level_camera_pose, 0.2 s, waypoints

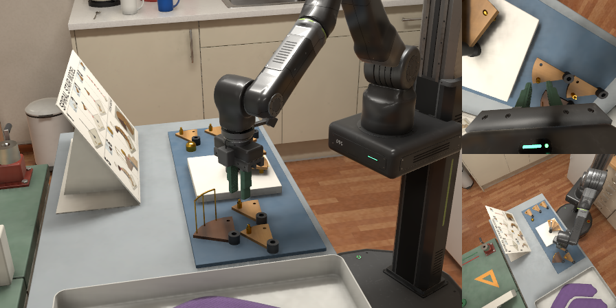R -2 650 1151, 0 100 0, 65 0 -76, 30. Base. Camera 1572, -1 44 90, 100 3 0
R499662538500600500565500424030 B500500500

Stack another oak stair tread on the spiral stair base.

R499666538
